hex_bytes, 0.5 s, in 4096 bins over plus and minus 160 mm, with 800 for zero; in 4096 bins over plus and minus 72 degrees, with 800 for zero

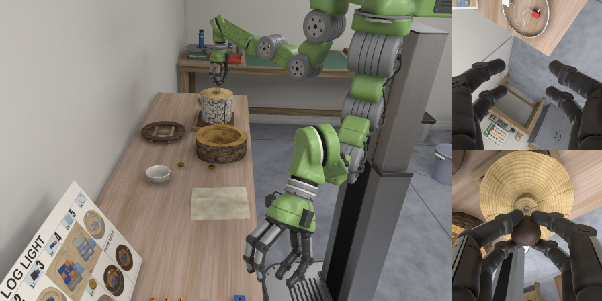R -17 551 1711, 0 100 0, 51 0 86, 7, tips 21 -11 144, 18 12 144, -18 11 144, -18 -13 145. L 101 527 492, -32 81 -50, 85 47 22, 51, tips 18 33 147, 18 -33 147, -18 -33 147, -18 33 147. Base. Camera 779, 1 48 88, 100 -3 0

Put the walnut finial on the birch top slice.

88E8178C2800800800FFF800800800800800800800800800800800800800800800800800800986800800800800800800800800800800800800800800800
